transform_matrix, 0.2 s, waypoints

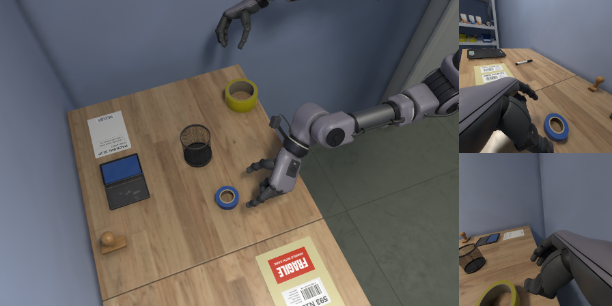R 403 -250 139, 36 57 -74, 86 -50 3, 33, tips 15 22 124, 23 71 125, 5 71 125, -13 71 122, -33 72 109. L 517 189 75, 62 -26 -74, -31 -95 7, 55, tips 15 1 124, 25 -94 126, 5 -43 74, -11 -40 66, -27 -37 59. Camera 719 578 925, -18 -50 -85, -94 35 -1
right matrix: 0.354 0.864 0.359 0.403 0.647 -0.503 0.573 -0.250 0.676 0.029 -0.737 0.139; gripper: 0.033; thumb: 0.015 0.022 0.124; index: 0.023 0.071 0.125; middle: 0.005 0.071 0.125; ring: -0.013 0.071 0.122; little: -0.033 0.072 0.109
left matrix: 0.716 -0.314 0.623 0.517 -0.186 -0.947 -0.263 0.189 0.673 0.072 -0.736 0.075; gripper: 0.055; thumb: 0.015 0.001 0.124; index: 0.025 -0.094 0.126; middle: 0.005 -0.043 0.074; ring: -0.011 -0.040 0.066; little: -0.027 -0.037 0.059

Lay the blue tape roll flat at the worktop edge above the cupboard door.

right matrix: 0.351 0.863 0.363 0.403 0.647 -0.504 0.572 -0.250 0.677 0.034 -0.735 0.139; gripper: 0.034; index: 0.022 0.071 0.125; little: -0.034 0.072 0.109
left matrix: 0.716 -0.314 0.623 0.544 -0.186 -0.947 -0.263 0.177 0.673 0.072 -0.737 0.043; thumb: 0.015 0.000 0.124; middle: 0.005 -0.043 0.075; ring: -0.011 -0.039 0.066
